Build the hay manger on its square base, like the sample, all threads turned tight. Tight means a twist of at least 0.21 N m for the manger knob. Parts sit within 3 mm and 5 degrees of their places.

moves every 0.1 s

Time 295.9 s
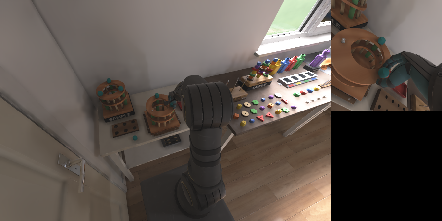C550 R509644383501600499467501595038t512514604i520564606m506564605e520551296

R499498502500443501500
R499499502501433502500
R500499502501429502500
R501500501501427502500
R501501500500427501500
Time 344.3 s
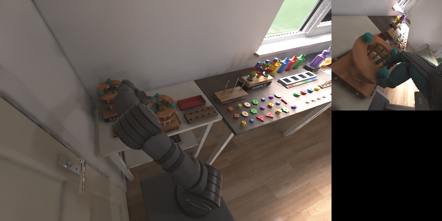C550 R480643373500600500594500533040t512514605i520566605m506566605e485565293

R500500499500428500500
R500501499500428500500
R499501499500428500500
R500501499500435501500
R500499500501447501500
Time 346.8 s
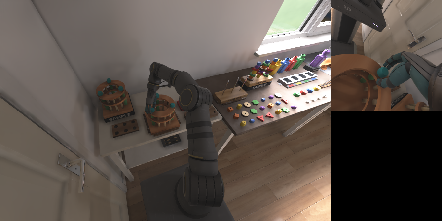C550 R480643373500600500457500410038t513514604i520565605m506565605e524581330

hold
hold
R500500499500501500500m500499500
R501500498500502500500t500504500i500495500m500495500
R501500498500503500500
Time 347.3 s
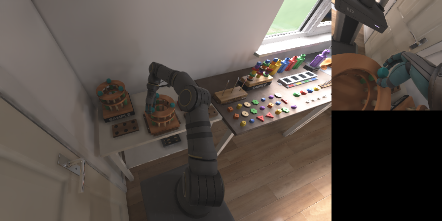C550 R480643372500600500460500408034t513516604i520563605m506562605e524581331

R501499499501504500500t500504500m500495500
R500499500500504500500t500504500i500496500m500495500
R500499500500505500500m500495500
R500499500500507500500t500503500i500497500m500495500
R501500500500512500500t500503500i500496500m500495500
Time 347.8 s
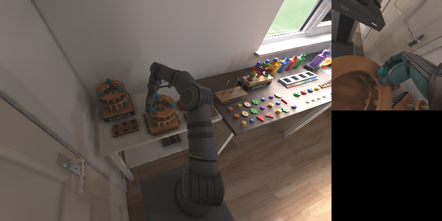C550 R480643372500600500454500411024t513520604i520557605m506555605e525580330

R501500500500523500500t500504500m500497500
R501500500500536500500t500499500i500496500m500500499
R501499500500550500500t501502500i500501500m500498499
R501499500500560500500t502507499i499499500m500496499
R501499500500566501500t503513497i499497499m499494498
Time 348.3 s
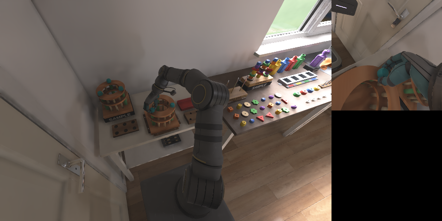C550 R480643372500600500412500453022t512520605i520555605m506554605e532570323

R501500500500569501500t502514497i499495499m499493498
R501500500500570501500t502512497
R501500500500570500500t502513497m500493498
R501500500500570500500
R501500499500568499500
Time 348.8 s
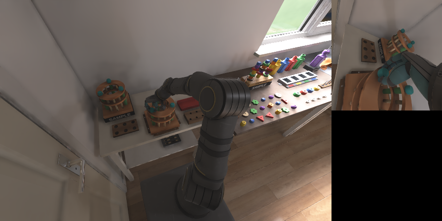C550 R480644373500600500412500547020t512521604i520555605m505554606e532555305

R501500499500558500500m500492497
R501500499501546500500
R500500499501537501500
R500500499500533500500i499494498
R499500499500531500500e470498483
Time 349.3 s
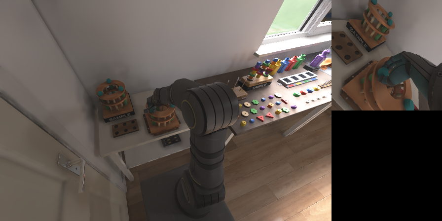C550 R481644372500600500457500590020t513522604i520556605m506555606e520550293

R499500499500531500500
R499500499500532500500e471502487
R499499500500533499500
R499499500500539498500
R499499500500549498500
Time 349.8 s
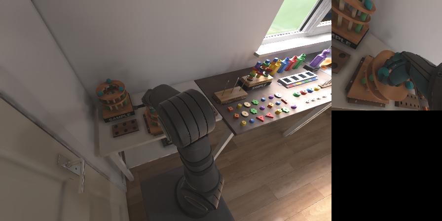C550 R480644372498600499498501600020t512523604i520556605m506556606e509550288

R499499500501553498500
R499499500501546498500
R499499500501535498500
R499499500500527499500
R499499500500524499500
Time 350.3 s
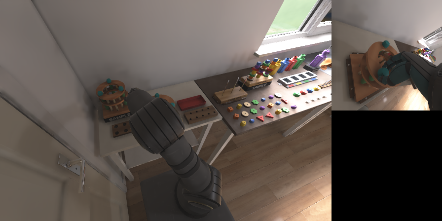C550 R481644372499600500557501582020t513522604i520556605m506555606e496556287

R499499500500523499500
R499499500500530499500
R499499500500543500500
R500499500500557500500
R500499500500565500500
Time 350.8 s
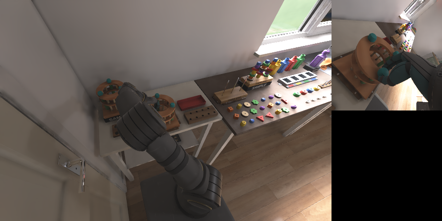C550 R481643372499600501592500538020t513522604i520555605m506555606e487563292

R499499500499565500500
R499499500499560500500
R499499500499548500500t500506498i500497499m499495498
R499499500499531500500t500501500i500499500m500499500
Rt500499500i500501500m500501500
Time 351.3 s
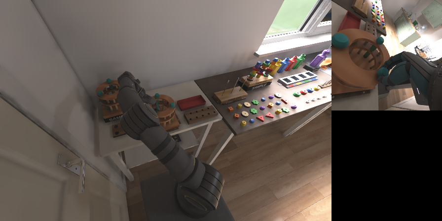C550 R480644372500600500596500472022t512522604i520556605m506556606e482578306

Rt500498500i500501500m500501500
R500500500500493500500t500498500i499502500m500501500
R501500500500477500500t500497500i499502500m500502500
R501499500500459500500t500493500i500508500m500509499
R501499500500444500500t500494500m500508499
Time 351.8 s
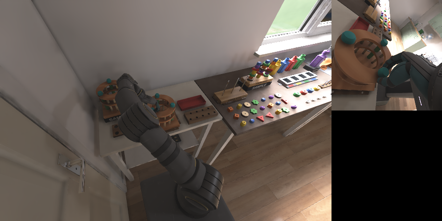C550 R480643372499600500600501494034t512516604i520563605m506563606e482575303

R501499500500434500500i500504500m500505499
R501499500500430500500m500501500
R500500500500428499500m500499500
R500500500501428500500
R500501499501428500500
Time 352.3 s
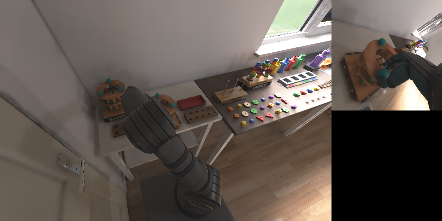C550 R481643373500600500560500580039t512513604i520565605m506565605e492558289

R500501499500428501500
R500501499500434501500t500501500
R500499500500446501500
R500498501501458500500
R500498502501465500500
